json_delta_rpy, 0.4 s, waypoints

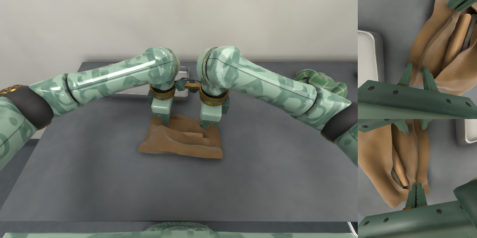R 430 -83 900, 0 0 -100, 99 -15 0, 2. L 474 42 873, 1 0 -100, -99 14 -1, 27. Base. Head 0 55. Camera 156 0 1317, 57 0 -82, 0 -100 0

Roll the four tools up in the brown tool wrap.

{"right": {"position": {"x": 0.3, "y": 0.4, "z": -0.7}, "grip": 0.02}, "left": {"position": {"x": -3.2, "y": 1.0, "z": -3.5}, "rotation": {"roll": 0.3, "pitch": -0.4, "yaw": 0.0}, "grip": 0.15}, "base": {"forward": 0.2, "left": 0.0, "turn_left": 0.0}}
